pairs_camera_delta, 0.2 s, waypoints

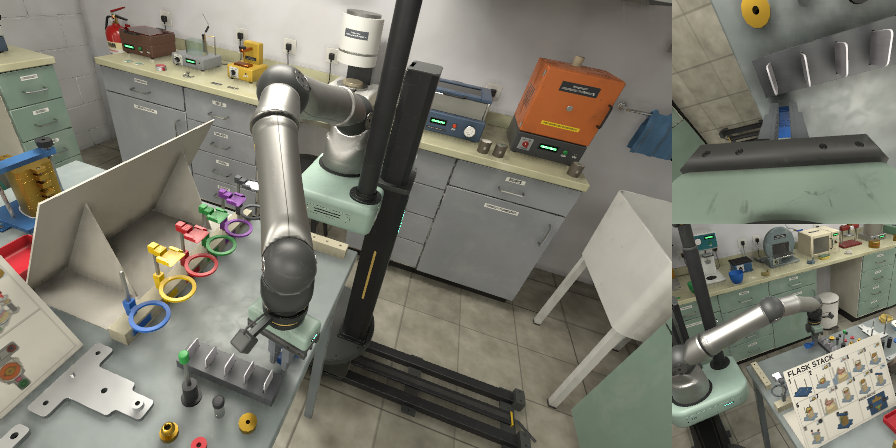R -97 237 617, -14 80 58, -87 -39 32, 13. Base. Camera 591, 14 -80 -58

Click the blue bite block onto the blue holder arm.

position x=-16 y=-33 z=-20 rotation rx=-1.0 ry=+4.1 rz=+2.9 grip=-13 | base forward=+0 left=+0 turn_left=+0.0
